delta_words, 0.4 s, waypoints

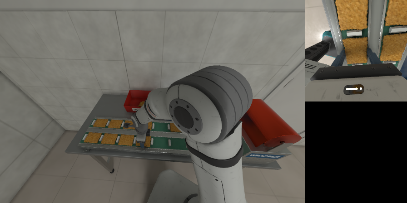R -59 626 301, 1 100 -1, 7 1 100, 69. Base. Head 29 44. Camera 686, 0 69 72, 100 0 0

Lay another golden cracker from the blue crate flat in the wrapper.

R left 1 down 3 tipaway 0 open 13 B500500500
